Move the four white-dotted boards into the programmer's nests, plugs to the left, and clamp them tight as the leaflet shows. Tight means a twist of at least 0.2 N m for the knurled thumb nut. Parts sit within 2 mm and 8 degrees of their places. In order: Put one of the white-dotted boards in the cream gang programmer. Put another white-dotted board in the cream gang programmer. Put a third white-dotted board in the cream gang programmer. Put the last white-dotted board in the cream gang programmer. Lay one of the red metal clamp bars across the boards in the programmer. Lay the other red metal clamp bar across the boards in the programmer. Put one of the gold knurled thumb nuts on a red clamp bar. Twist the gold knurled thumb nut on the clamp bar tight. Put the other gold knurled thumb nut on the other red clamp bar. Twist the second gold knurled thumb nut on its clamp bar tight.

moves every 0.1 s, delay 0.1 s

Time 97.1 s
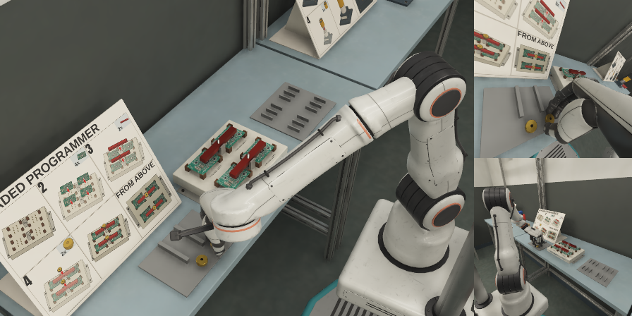C546 R489771448500600502481498598018t521546677i534585678m509585678r486557585l470558577e586662453

R501497500r499501496l500501497
R501494500r499501496l500501497
R500489502500499500500t501509497i499495499
R500484506500497500500r500502498l500501498
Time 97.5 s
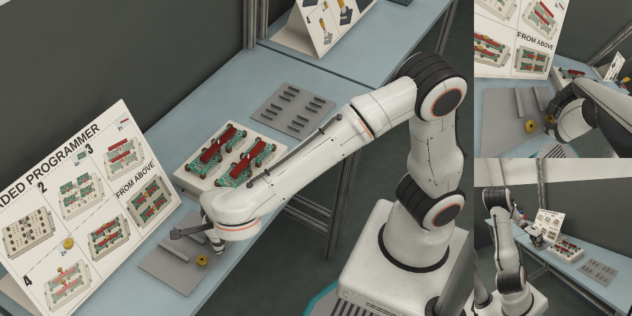C546 R488768448500600502480498598018t522546677i534586678m508585678r486559581l469559573e587661453

R501482514500493500500
R501483525500488500500
R501484534499482500500t501510497i499494498r499502499
R501485540500477501500
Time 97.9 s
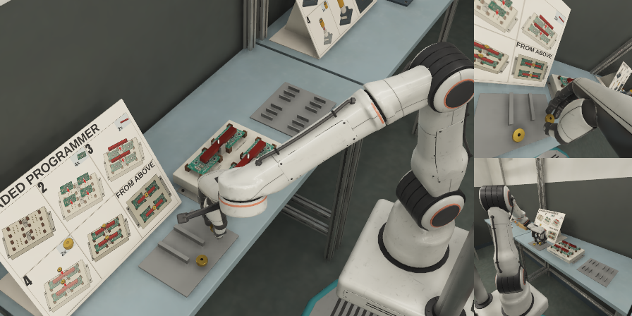C546 R488761458500600501463499593018t521546676i534586678m508585678r486560579l469560572e597659459

R501487543500474501500m500496498
R501488542500472501500
R501489540500473501500
R501491535501476502500
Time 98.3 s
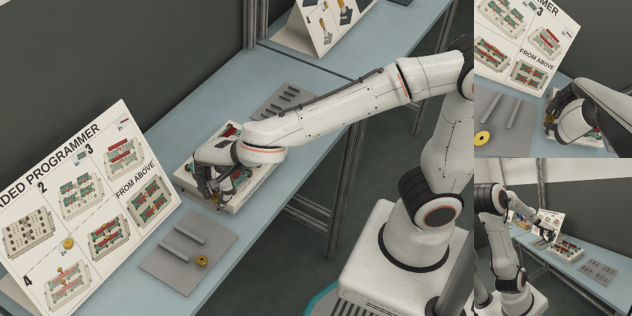C546 R488757476501600500429501570018t521546676i534585678m508585677r485561579l469560572e613658463

R501492530501480502500
R501493525500483501500
R500493521500485501500
R500494520501486502500
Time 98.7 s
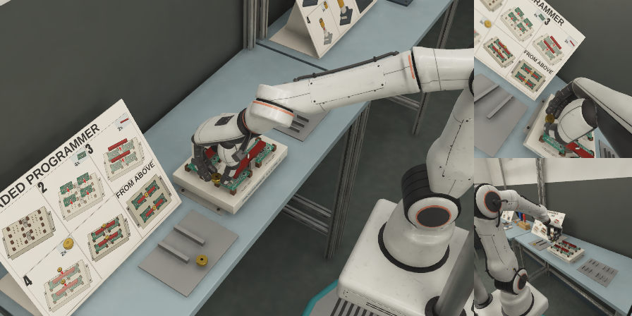C546 R488754487500600500412500547018t521546676i534585678m508585677r485561579l469560572e617659461

R501494519501488502500
R501495517500489501500
R500495516500489501500
R500496517500489500500
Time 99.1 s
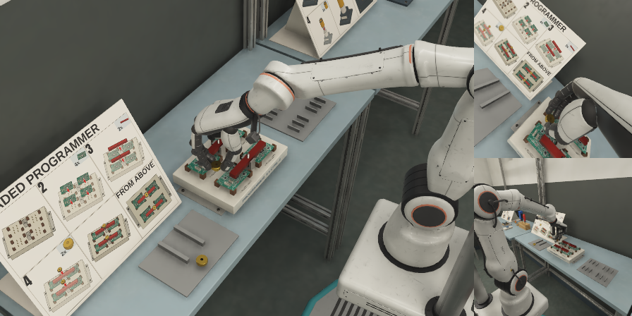C546 R488752494499600500405499530018t521546676i534585678m508585677r485561579l469560572e617659460

R501495517500489500500
R501495518500488500500
R501495520500487501500
R500495521500487501500
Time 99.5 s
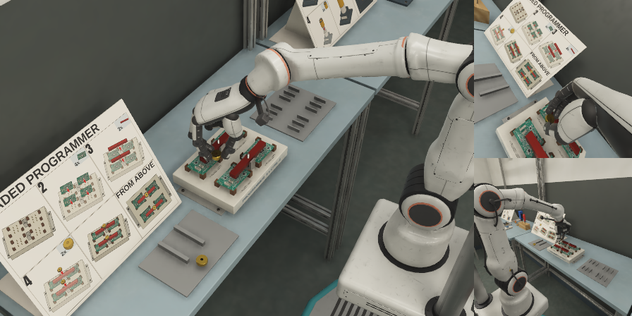C546 R488750502499600500401499512018t521546676i534585678m508585677r485561579l469560572e612658461

R500494524500486500500
R500494527500485500500
R500497527500485500500
R501500526500486500500
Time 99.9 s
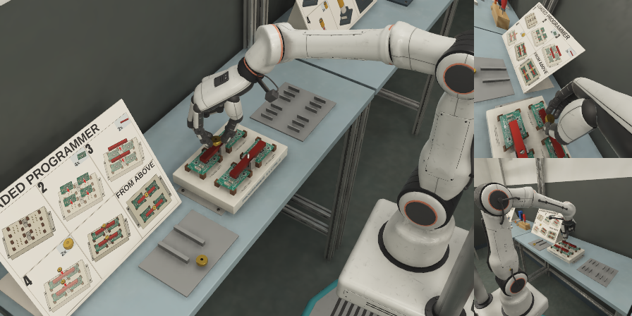C546 R487748513499600500401499489018t521546676i534585678m508585677r485561579l469560572e604658466

R501503520500491500500
R501505511500496500500
R501504503
R501501500500500500500
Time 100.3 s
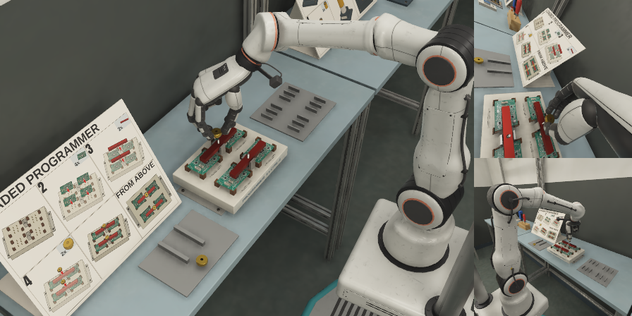C546 R487750519499600500402499480018t521546676i534585678m508585677r485561579l469560572e599659470

hold
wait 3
R501500499
R503501499
R504502499
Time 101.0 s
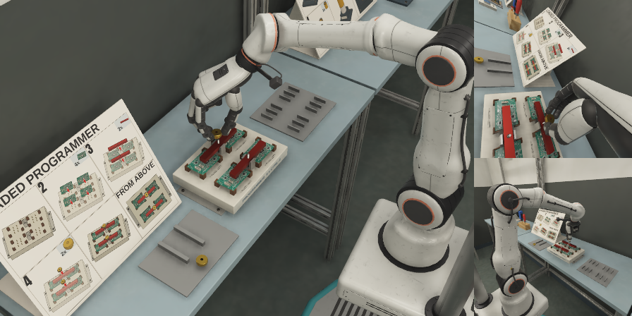C546 R488751519499600500402499481018t521546676i534585678m508585677r485561579l469560572e599659470

R503502500
R502502500
R501502500
R501503500
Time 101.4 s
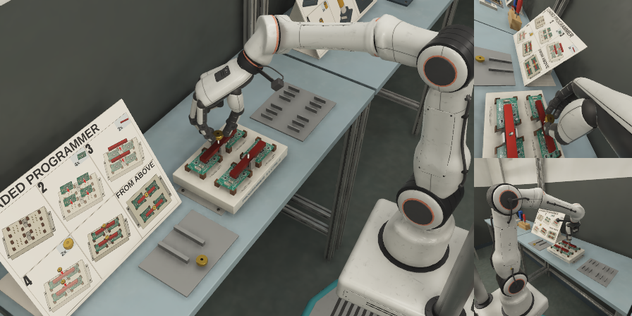C546 R488752519499600500402499481018t521546676i534585678m508585677r485561579l469560572e599659470

R501502500
R501502500
R500502500
R500502500
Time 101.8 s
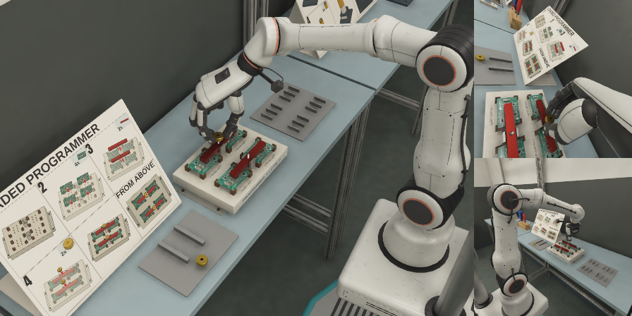C546 R488753519499600499402499481018t521546676i534585678m508585677r485561579l469560572e599659470

R501502500
R501502500
R501502500
R501499500
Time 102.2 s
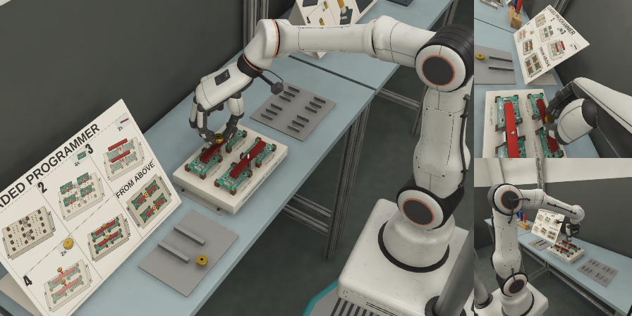C546 R489754519499600500402499481018t521546676i534585678m508585677r485561579l469560572e599659470

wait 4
Rt501510498i499494498m500497500
Rt501508498i499495498
Rt500504499i500498499m500499499
Rt500499500i500501500m500500499
Ri500501500m500501499
Rt500498500i500502500m500502500
Rt500498500i500502500m500503500
Rt500495500i500505500m500505500r500500501l500500501
Rt500490500i500511500m500511500r500499502l500499502
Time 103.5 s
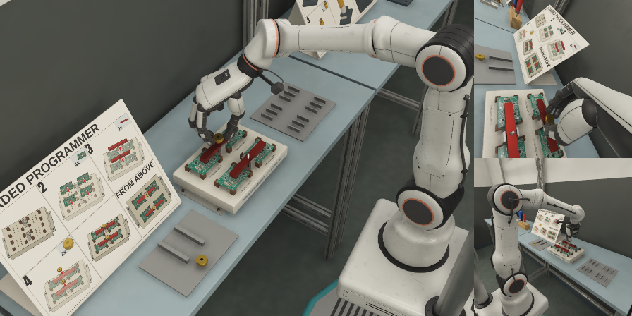C546 R489754519499600500402499481026t521542676i534589678m509589677r485561579l469560572e599659470

Rt500490500i500511500m500511500r500497509l501497507
Ri500508500m500508501r500498506l502495507
Rr500498509l501498507
Rr500499507
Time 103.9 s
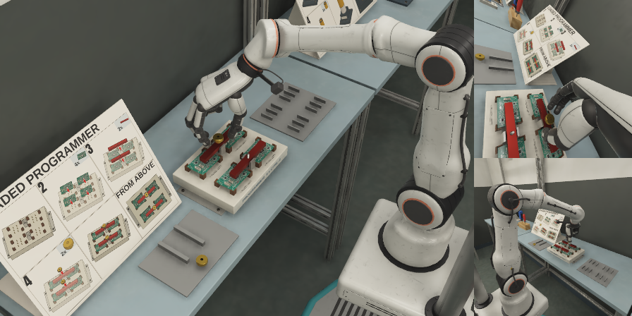C546 R489754519499600500402499481046t521532676i534600678m509600678r486558588l470555580e599659470

Rm500501500r500498504l500501504
Rr500500503
Rl501500502
Rl501499501
hold
R500500499
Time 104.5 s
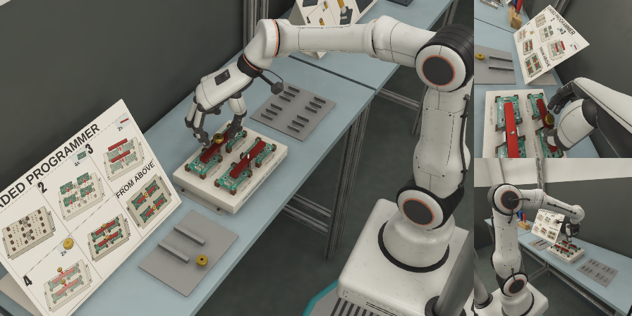C546 R489754519499600500402499481047t521532676i534600678m509601678r486557594l470555584e599659470

R497500499
R492500499
R490500498
R490500498500501500500
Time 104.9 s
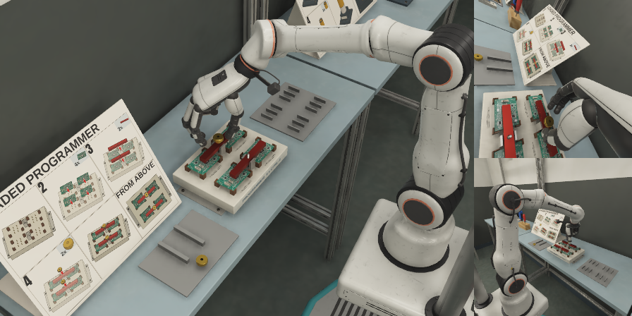C546 R485754518499600500402499481048t521532677i534600678m509601678r486557594l470555584e597659471

R493500495t501501500
R495499490
R494500487t502507500
R490500488500500501500t503510499
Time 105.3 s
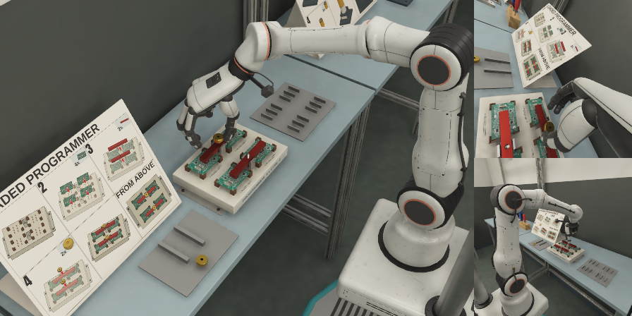C546 R483754515500600500402500481056t520524677i534600678m509601678r486557594l470555584e596659471

R486499494t502513499
R485499500t500516498
R486498507t496515498
R490499512t494509498
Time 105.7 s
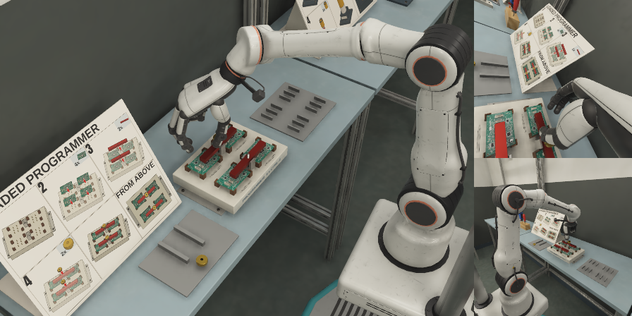C546 R477754514500600500402499482042t528537676i534600678m509601678r486557594l470555584e593660472

R496499516t492504499
R502500515t495499500
R508499512t497496501
R512499509t498494501
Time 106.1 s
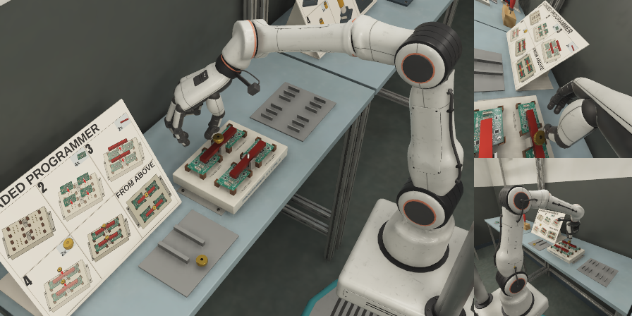C546 R477754520499600500402499481037t519542675i534600678m509601678r486557594l470555584e591661475

R514499504t500492501
R515500498t501489502
R513500492t503489502
R511501488t505490502
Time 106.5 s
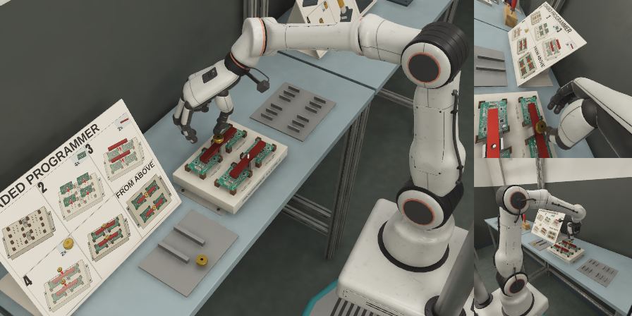C546 R482754521498600500402498481046t514533676i534600678m509601678r486557594l470555584e594660473

R506500485t508494501
R501500485t509499501
R495499486t508503500
R491499489t506507500
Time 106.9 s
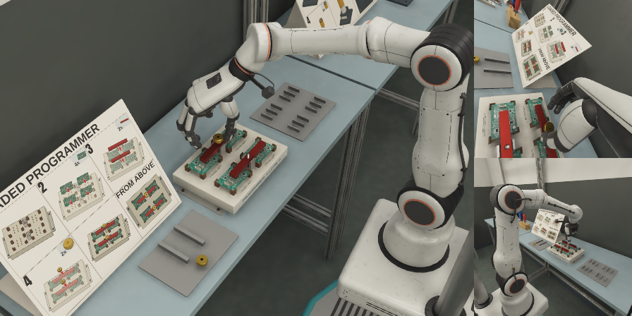C546 R483754515499600500402499481057t522523678i534600678m509601678r486557594l470555584e596659471

R487499494t504510499
R485499499t501512499
R486498506t497513498
R489499511t494510498
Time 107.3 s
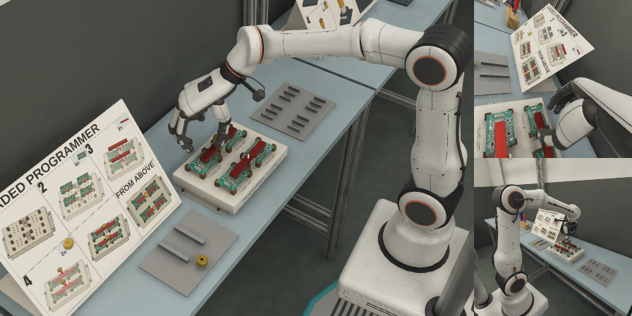C546 R477754514500600499402499482048t531531677i534600678m509601678r486557594l470555584e593660472

R495499515t491507498
R502499517t489501499
R508499514t492497501
R512500509t493493502
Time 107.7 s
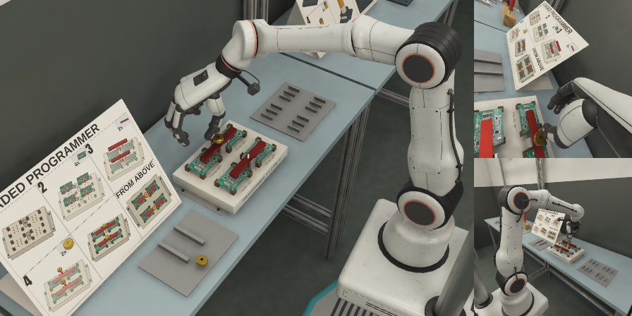C546 R477754520499600500402499481037t521543674i534600678m509601678r486557594l470555584e591661475

R515500504t496490502
R515500499t499489502
R513500493t502490502
R510500489t505492501
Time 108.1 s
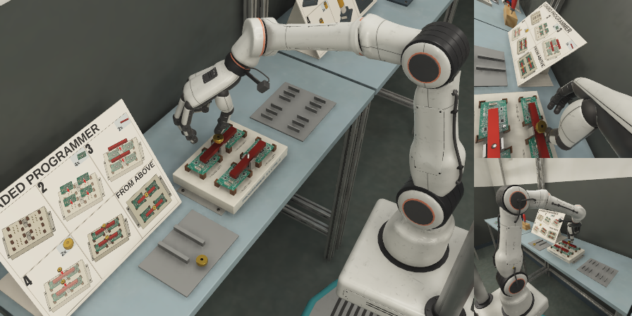C546 R482754521498600500402498481047t514533676i534600678m509601678r486557594l470555584e594660473

R506500486t507495501
R501500484t508499500
R495499486t508503500
R491499489t507507500
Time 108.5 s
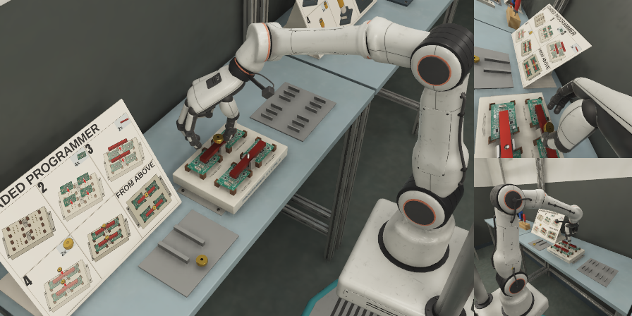C546 R483755515499600500402499481057t520522677i534600678m509601678r486557594l470555584e596659471

R487499494t505511499
R485498499t501513499
R486498505t498514498
R490499511t493511499
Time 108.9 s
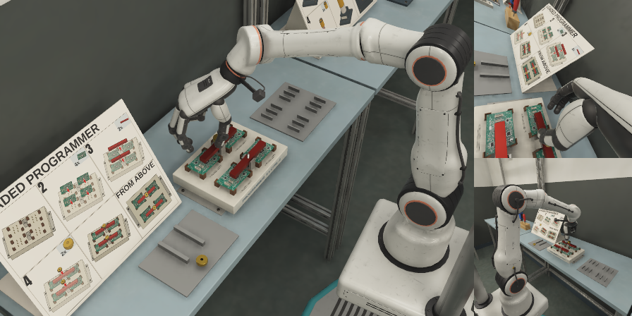C546 R477754514499600499402499482048t530531677i534600678m509601678r486557594l470555584e593660472

R495499515t491508499
R501499517t489502500
R508500514t491497500
R512500509t495494501
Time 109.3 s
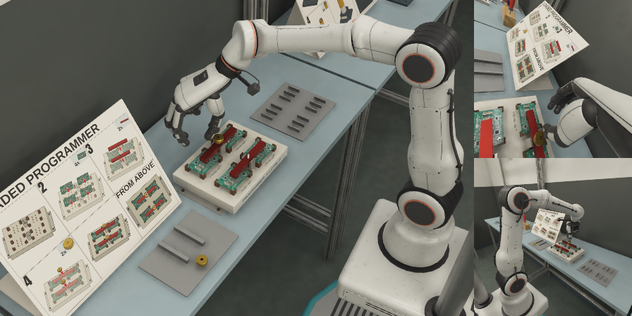C546 R477754520499600500402499481037t520542675i534600678m509601678r486557594l470555584e591661475

R514499503t497492501
R515500498t500490501
R513500493t503491501
R510500489t506491501
